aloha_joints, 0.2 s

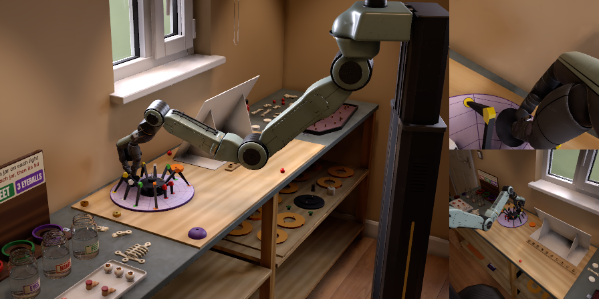R joints 9 39 75 -14 -79 22, 796 -151 77, -1 0 -100, 84 -55 -1, 0, tips 19 44 148, 22 65 150, 9 54 76, -13 52 67. Torso joints 548. Base. Camera 281 1857 979, 9 -92 -37, -100 -10 1
[0.165, 0.672, 1.303, -0.248, -1.383, 0.383, 0.00, 0.019, 0.044, 0.148, 0.022, 0.065, 0.150, 0.009, 0.054, 0.076, -0.013, 0.052, 0.067, 0.548, 0.000, 0.000, 0.000]

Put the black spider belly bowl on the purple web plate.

[0.165, 0.670, 1.306, -0.248, -1.383, 0.384, 0.00, 0.024, 0.065, 0.140, 0.025, 0.048, 0.143, 0.009, 0.053, 0.077, -0.013, 0.051, 0.067, 0.549, 0.000, 0.000, 0.000]
